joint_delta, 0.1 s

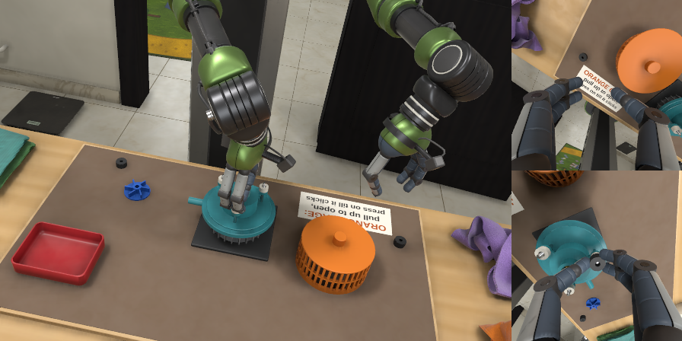R joints -16 28 48 25 -99 45, 535 -46 130, 10 -5 -99, 86 -50 11, 13, tips 0 -17 145, 12 12 145, -12 14 145. L joints 6 13 78 32 -86 98, 534 231 173, -3 12 -99, 26 -96 -12, 41, tips 0 29 146, 12 -28 147, -12 -28 147. Torso joints 823. Base. Camera 1149 -153 740, -74 16 -65, 10 99 12

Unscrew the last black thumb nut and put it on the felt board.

R476539435337434185487t500509497i500496499m500496498 L500501499500500500499t500500500m500500500 B500500500
